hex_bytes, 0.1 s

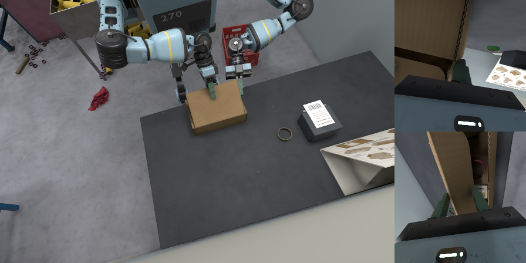R -33 754 524, 14 84 -52, -22 54 81, 52. L 94 801 546, 6 36 -93, 100 1 7, 0. Base. Camera 1692, -11 90 42, 99 12 0

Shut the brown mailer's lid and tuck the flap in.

8008008008008008008C9800800800800800800FFF800800800
